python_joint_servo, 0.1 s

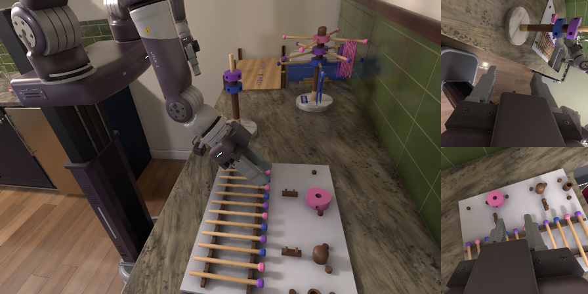R joints 18 35 51 84 -10 -35 3, 531 -319 142, 69 -12 -71, -18 -98 -1, 37. L joints 63 31 36 118 60 47 -108, 258 265 203, 37 -67 -64, 12 -66 75, 66. Torso joints 941. Base. Camera 537 -739 508, -18 80 -57, 98 14 -11
right.servo_j([0.317, 0.604, 0.896, 1.466, -0.179, -0.603, 0.057])
right.gripper.move(0.037)
left.servo_j([1.106, 0.535, 0.637, 2.058, 1.045, 0.823, -1.892])
left.gripper.move(0.066)
torso.move(0.941)
base.move(0.000, 0.000, 0.000)

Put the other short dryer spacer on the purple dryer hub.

right.servo_j([0.388, 0.739, 0.832, 1.319, -0.133, -0.533, 0.057])
